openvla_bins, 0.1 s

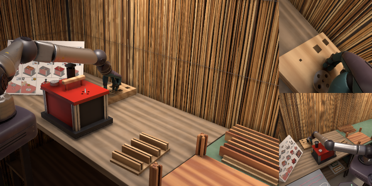R -151 -13 1575, -2 92 38, 49 -32 81, 66, tips 15 6 125, 24 87 126, 6 87 125, -10 40 66, -22 39 59. Base. Camera 654, 2 -92 -39

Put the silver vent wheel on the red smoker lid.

128 128 128 128 128 128 163 128 131 128 128 124 128 128 125 128 128 128 128 128 128 128 128 128 128
